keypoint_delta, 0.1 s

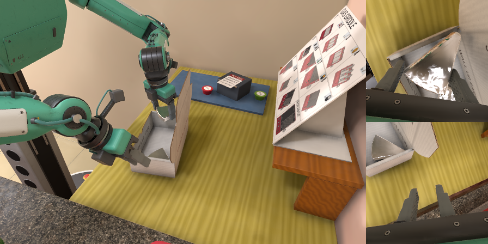R -104 429 403, 52 82 23, 80 -37 -48, 30. L -68 505 718, 10 99 10, 72 0 -70, 77. Base. Camera 617, 0 61 79, 100 0 0

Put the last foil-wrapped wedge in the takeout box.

R500500500 L498506484495501501502501495 B500500500
